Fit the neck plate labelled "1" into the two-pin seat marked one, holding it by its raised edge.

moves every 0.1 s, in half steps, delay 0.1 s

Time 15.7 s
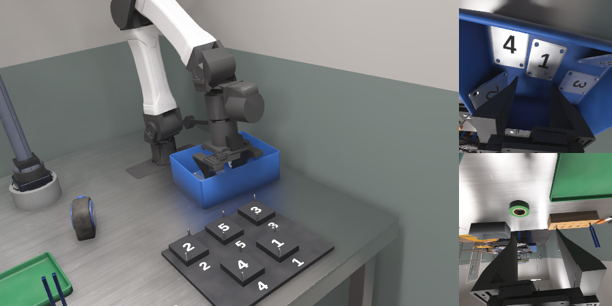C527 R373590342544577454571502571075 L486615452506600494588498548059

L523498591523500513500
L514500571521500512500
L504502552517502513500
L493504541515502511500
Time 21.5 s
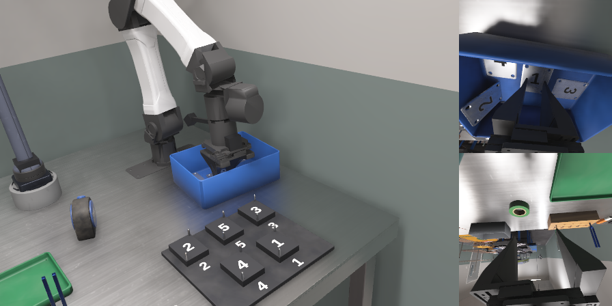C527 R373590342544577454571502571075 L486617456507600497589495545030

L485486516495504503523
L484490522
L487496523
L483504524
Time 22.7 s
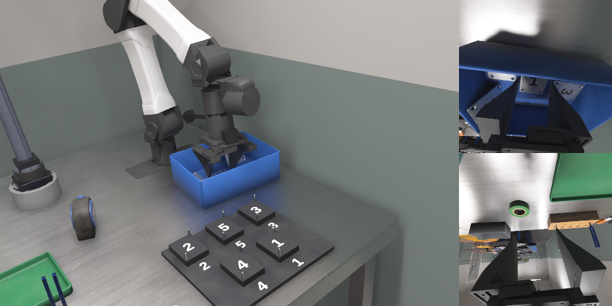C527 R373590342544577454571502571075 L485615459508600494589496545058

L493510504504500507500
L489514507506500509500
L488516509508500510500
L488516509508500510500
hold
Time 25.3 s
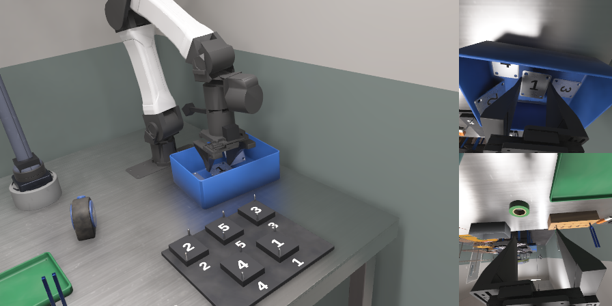C527 R373590342544577454571502571075 L484612459503600498590498544050

L478424501512486508500
L498394464507484503500
L523380419501482494500
L541400384499482494500
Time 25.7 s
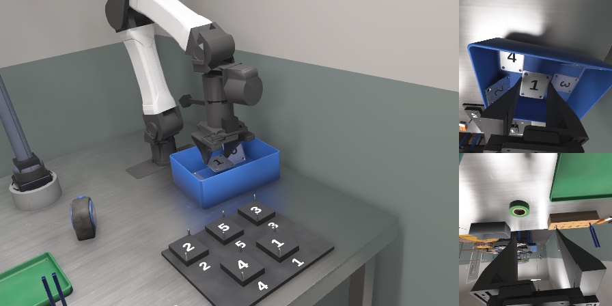C527 R373590342544577454571502571075 L483604457502600499588498547050

L551432361501480496500
L550464351506482501500
L549488352509482502500
L545510363513484503500
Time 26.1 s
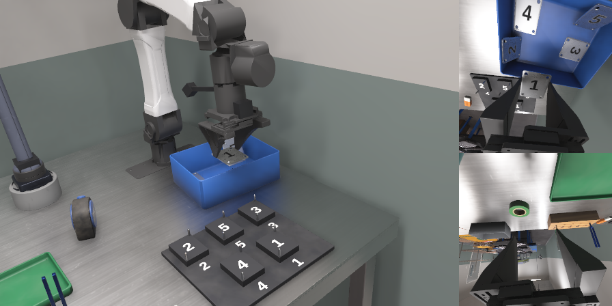C527 R373590342544577454571502571075 L491594438505600497586497551050

L543524371513484505500
L547528373511486502500
L551528370506486501500
L549532374503488497500
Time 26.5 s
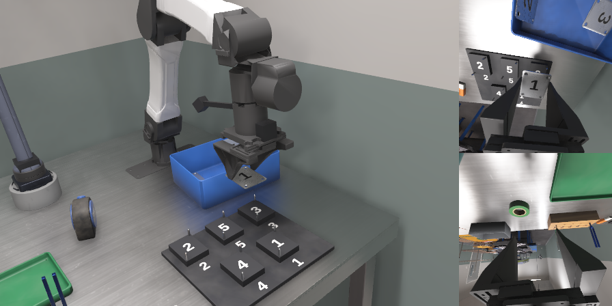C527 R373590342544577454571502571075 L498596418504600500584497555050

L543534384
L533538402
L524540423503496497500
L516538443
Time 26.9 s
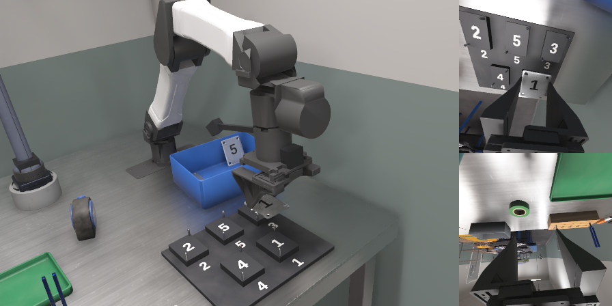C527 R373590342544577454571502571075 L505599402506600498582497557050

L512532460
L508524474504498499500
L506516482
L504512491
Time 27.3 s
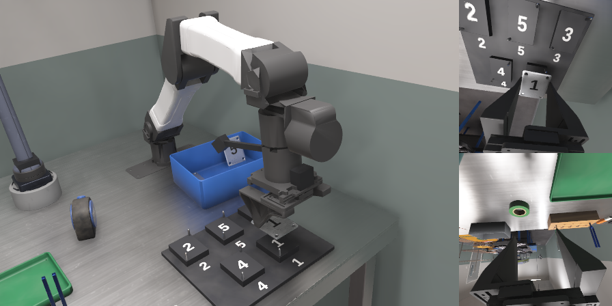C527 R373590342544577454571502571075 L507604394506600498582496558050

hold
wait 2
L505516497502496500500
L511522493500492500500
L511530493
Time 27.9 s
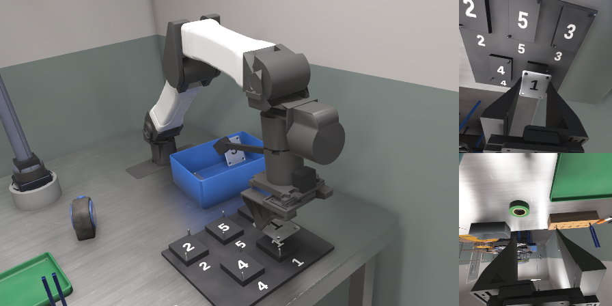C527 R373590342544577454571502571075 L508605394506600498582496558050

L509534494500494502500
L507532494
L505530497502496502500
hold
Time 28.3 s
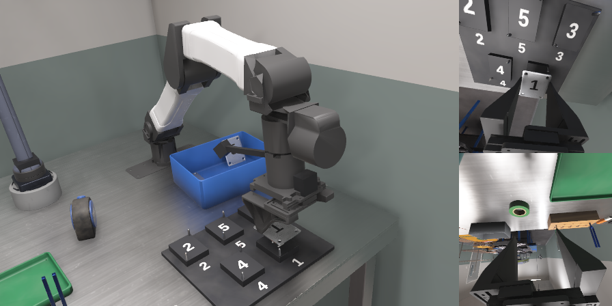C527 R373590342544577454571502571075 L508606393506600497581497559050

L502528502
hold
hold
L499520513507498505500
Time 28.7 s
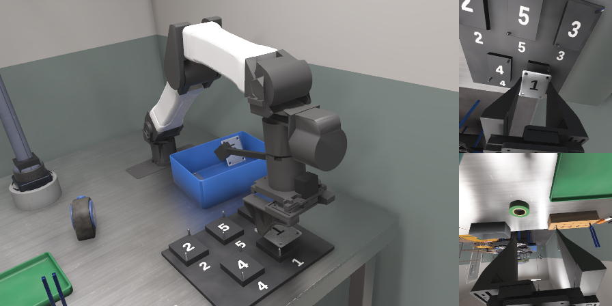C527 R373590342544577454571502571075 L509607393506600497580497559050

L495516522510498506500
L493518522510498508500
hold
L494518520
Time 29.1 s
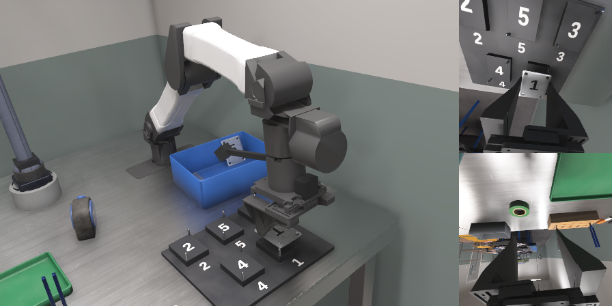C527 R373590342544577454571502571075 L508607393506600498580497559050

hold
L497518513
L497518513
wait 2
L496520509505500505500
L495522505
L495526503
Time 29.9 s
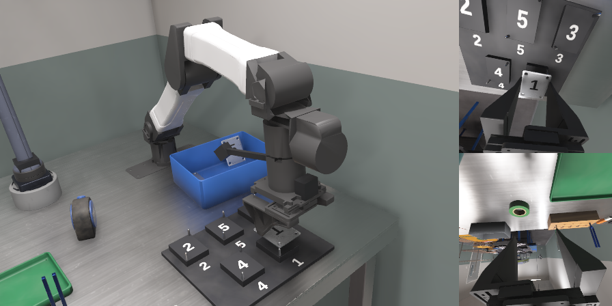C527 R373590342544577454571502571075 L508607394505600499580497559050

L495530503
L495536505508500506500
L495542505
L502540502500500500500
L508534498493500495500
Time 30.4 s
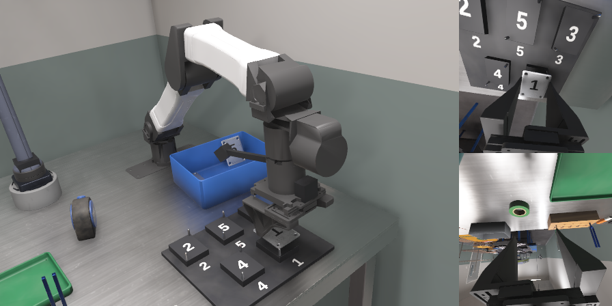C527 R373590342544577454571502571075 L508608394504600500580497559050

L510528500488500492500
L507514503
hold
L504502501
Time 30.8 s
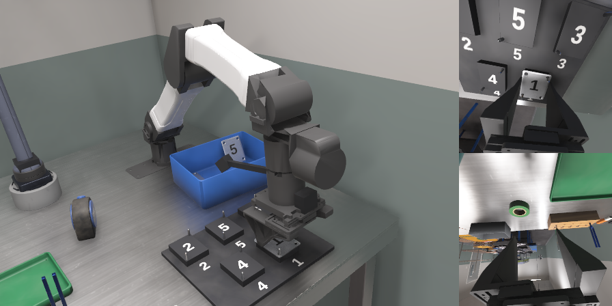C527 R373590342544577454571502571075 L508613394505600499580496559050

hold
hold
L500500502
L498500500500500500510
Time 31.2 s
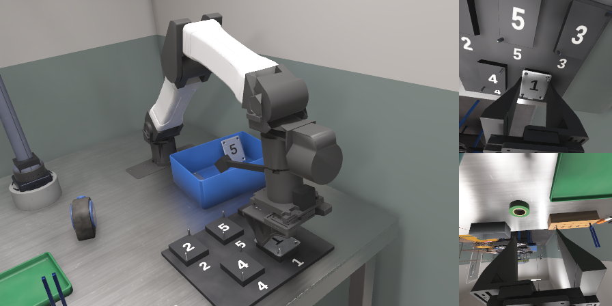C527 R373590342544577454571502571075 L508613394507600496580497559050

L498500500500500500509
L498498498
hold
L500494500500500500509
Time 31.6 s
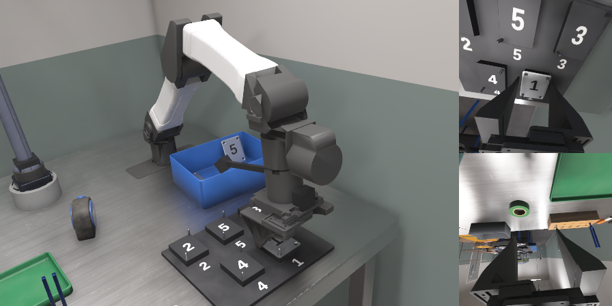C527 R373590342544577454571502571075 L508613394507600496581497559059

L500482502
L502466508500500502512
L490454521507500505500
L482440531512500508500
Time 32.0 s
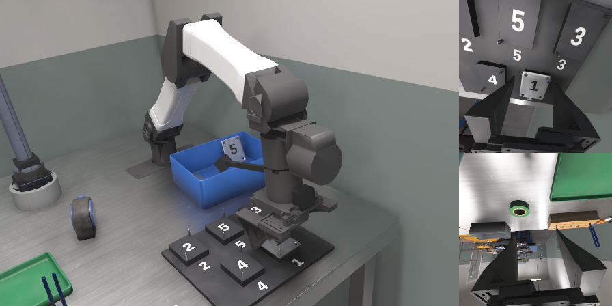C527 R373590342544577454571502571075 L508613395507600497581497559075

L485424526
L495414513505500503500
L513410487493500495500
L530420462481500488500
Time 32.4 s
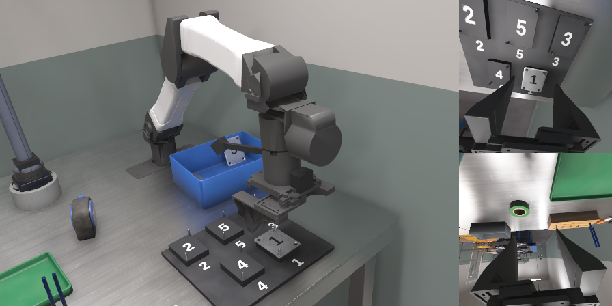C527 R373590342544577454571502571075 L507605396505600499581496559075

L538440450478500486500
L538464450478502486500
L529486463
L518502481
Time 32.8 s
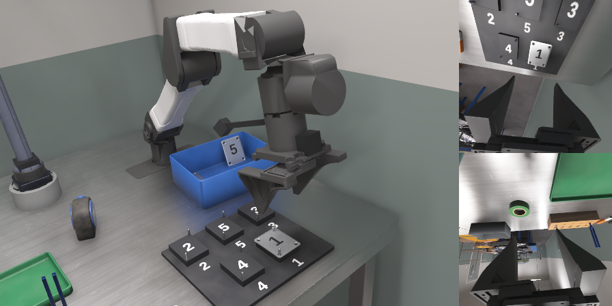C527 R373590342544577454571502571075 L511592389513598486580497560075

L510508492
hold
L503512503
hold
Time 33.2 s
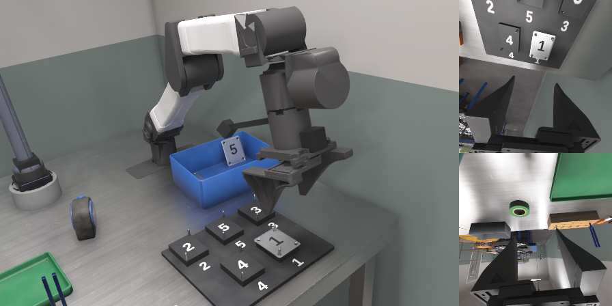C527 R373590342544577454571502571075 L513591386516597482580498559075

L503510505502500502490
L503502505498502498500
L502496510493504495475
L496494526493506495500
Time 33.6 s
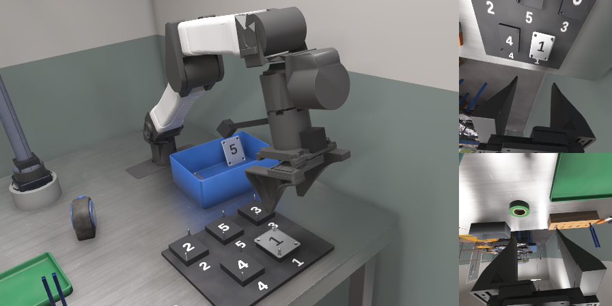C527 R373590342544577454571502571075 L513591386516597483580498559054

L486480540492506494483
L483456543486508491500
L478448548482508492483
L459468571491508496500
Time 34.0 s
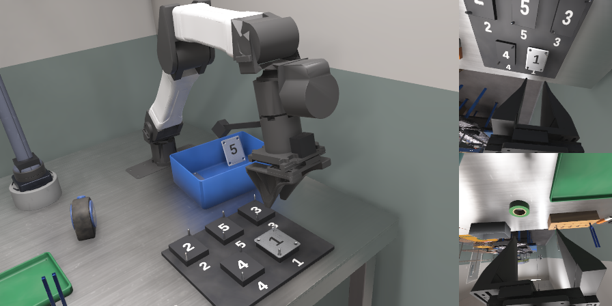C527 R373590342544577454571502571075 L510593393514598485582497558020

L440496600500510502500
L428514619508510506500
L423524630510510508500
L426524634508510506500
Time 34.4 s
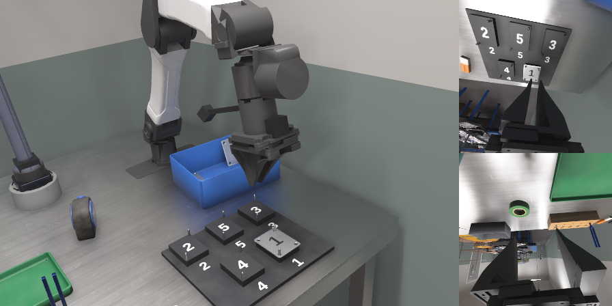C527 R373590342544577454571502571075 L501592407512598487583497555014

L430524635505510505500
L432530636503510503500
L432536634503510503500
L429546631503510503500
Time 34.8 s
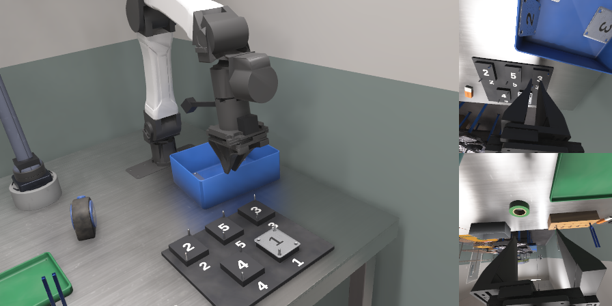C527 R373590342544577454571502571075 L492596424508599493585497553014

L431554622503508503500
L441560602498506500500
L454562578494504499500
L469558554493502497500
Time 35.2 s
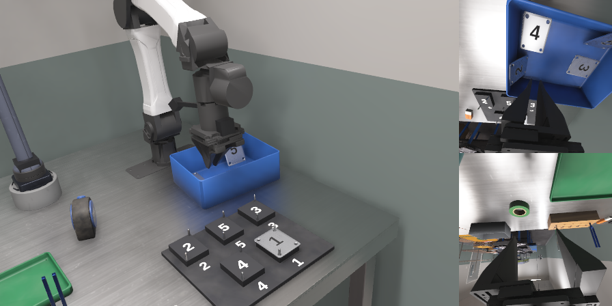C527 R373590342544577454571502571075 L481603445505600498586497550014

L479550535494502499500
L487540517
L492528508496502501500
L494518501
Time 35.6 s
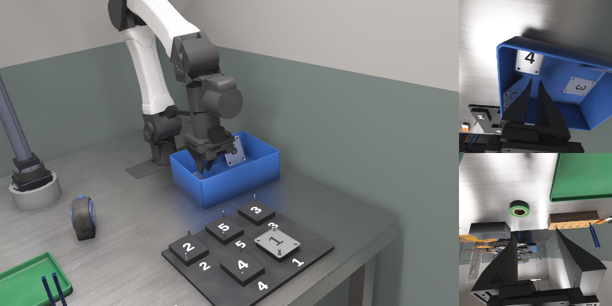C527 R373590342544577454571502571075 L476610452505600498587497550014

hold
hold
hold
L495516489496500499500
L494526481496498499500
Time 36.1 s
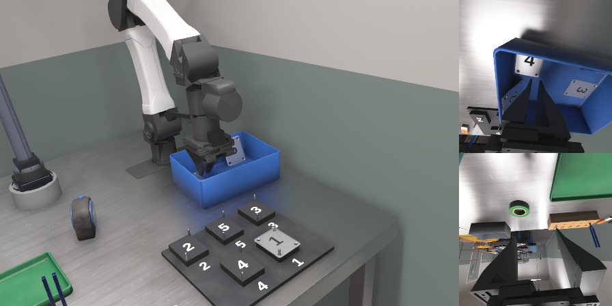C527 R373590342544577454571502571075 L476611452505600498587497550014

L492532481
L490536484498498500500
L492532490500498502500
L493528497
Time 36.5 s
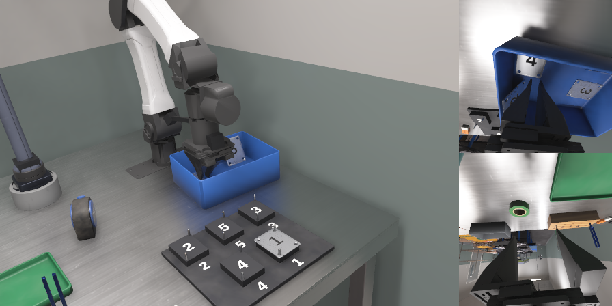C527 R373590342544577454571502571075 L476613450506600497587497550014

L496522501502498502500
L499518504504498501500
hold
L499512504
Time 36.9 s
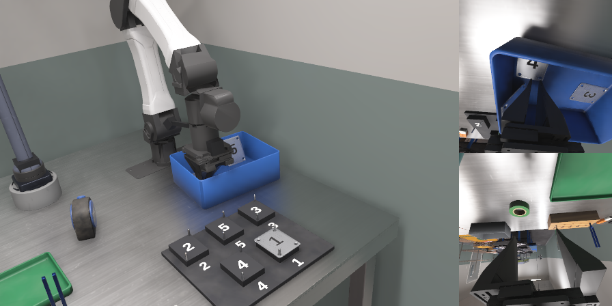C527 R373590342544577454571502571075 L475616450505600497587497550014

hold
L499508504502498500500
hold
L497508503502498502500
L495508503505500503500
hold
L497508503503500503500
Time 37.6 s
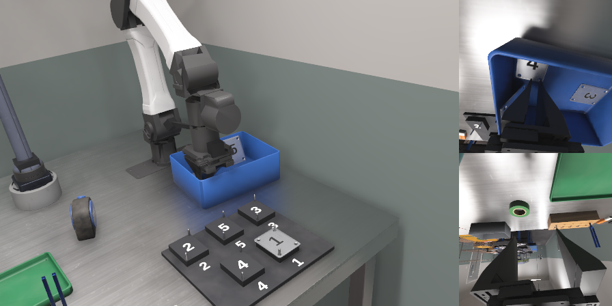C527 R373590342544577454571502571075 L475616450505600498587497550014

L507506496498500498500
L522504489492500494500
L535502490490500492500
L548500493488502490500
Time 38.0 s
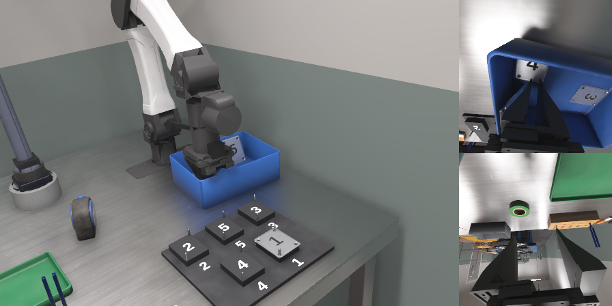C527 R373590342544577454571502571075 L476617450504600499586497550014

L553500500490502490500
L562498504489504486500
L562498504
L558500503491506486500
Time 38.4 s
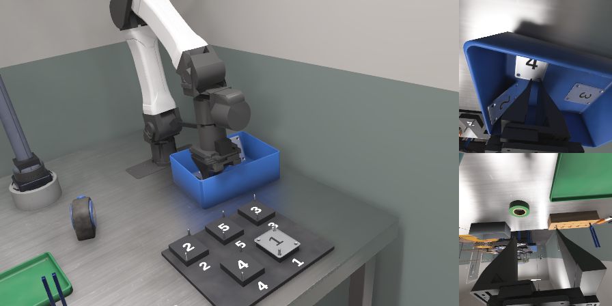C527 R373590342544577454571502571075 L480617452505600496585497552014

L549500501
hold
hold
hold
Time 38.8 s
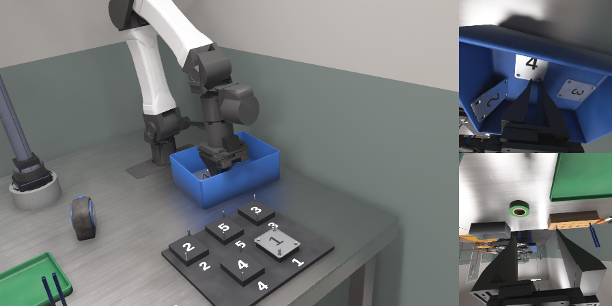C527 R373590342544577454571502571075 L484617453507600495586497552014

hold
hold
L509490494497500497500
L498482498498498500522
L492480500500496498500
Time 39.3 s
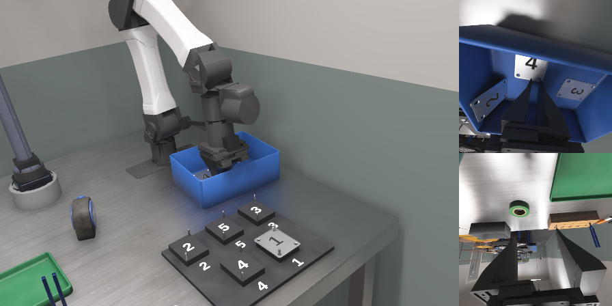C527 R373590342544577454571502571075 L484617453507600495586497551014

L486478501501496496540
L477484505503496495522
L472492511503498497500
L472498514
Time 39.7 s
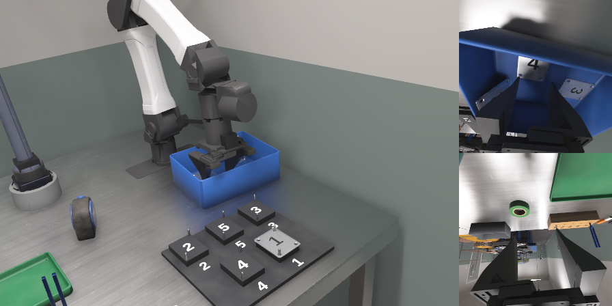C527 R373590342544577454571502571075 L482615453508600494586496551058

L475504518506498501500
hold
L485504516
hold
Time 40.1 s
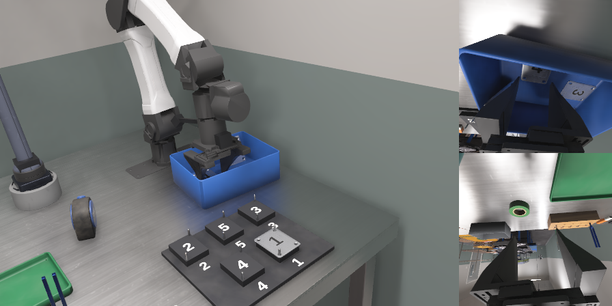C527 R373590342544577454571502571075 L480615454508600495586496551058

hold
L494506508505500503500
L493510504505500505500
L491514504508500508500
L489518507510500510500
hold
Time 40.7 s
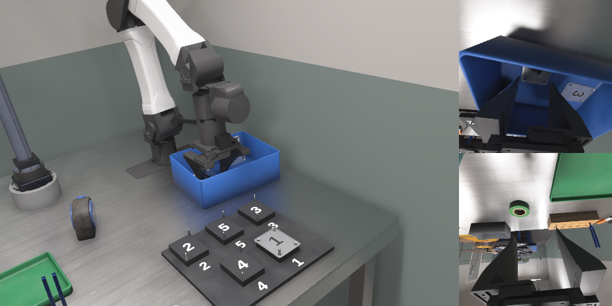C527 R373590342544577454571502571075 L480616454507600496586496551058

hold
hold
hold
L496502501502500502482
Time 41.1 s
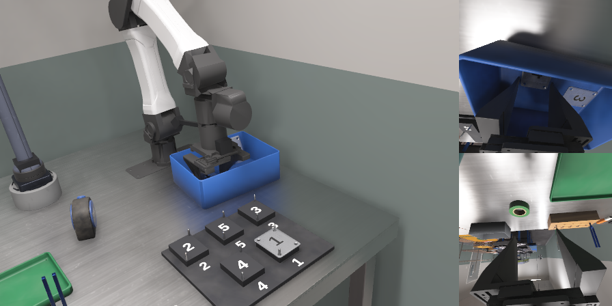C527 R373590342544577454571502571075 L479617455504600499586497551058

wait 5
L498500500
L501486504502502502500
L504472509
L508462506
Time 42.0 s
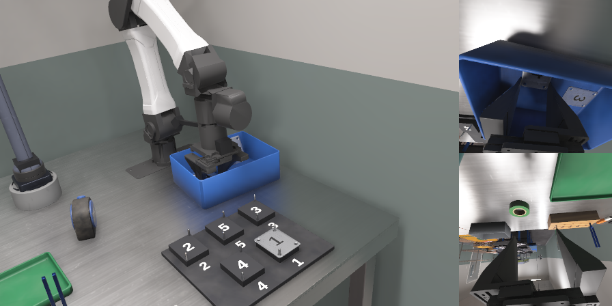C527 R373590342544577454571502571075 L479617455504600499586497551051

L515456501
L516456490495502497500
L511462487493502497500
L506470488
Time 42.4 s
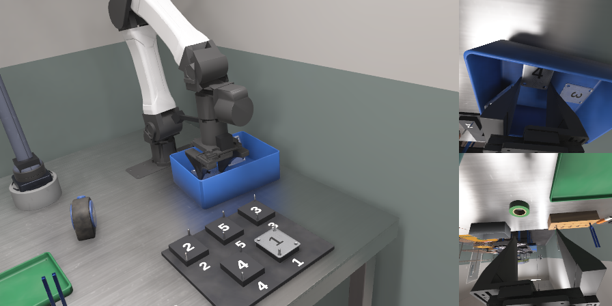C527 R373590342544577454571502571075 L480614455503600500586497550051

hold
hold
L503486493
L501482494496498501500
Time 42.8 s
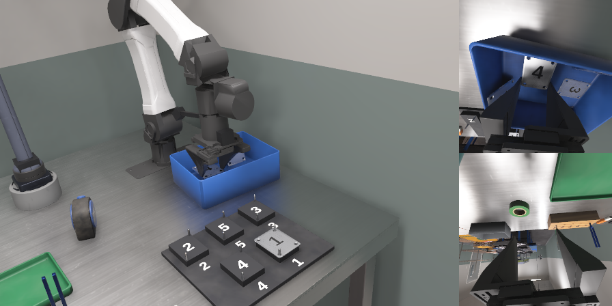C527 R373590342544577454571502571075 L480612455504600499586497550051

L489458498505490503500
L480430492512482506500
L485406452509480502500
L493394407504480499500
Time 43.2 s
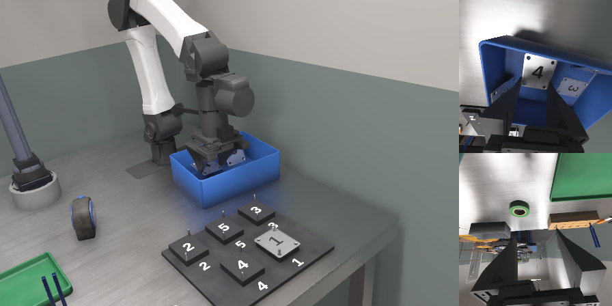C527 R373590342544577454571502571075 L480608454503600500585497552051

L494404372501482496500
L492422354499484494500
L484452348502484498500
L480478347
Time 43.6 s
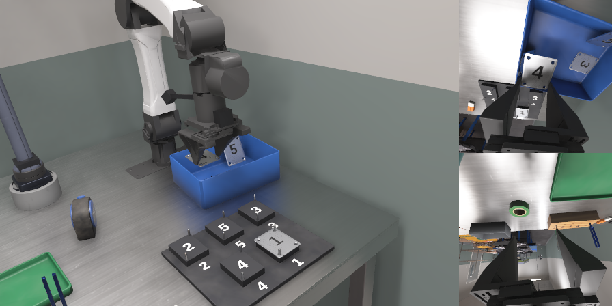C527 R373590342544577454571502571075 L480595436506600497584497555051

L478500347508486500500
L475516346508486500500
L479530345506488499500
L482538348503490497500
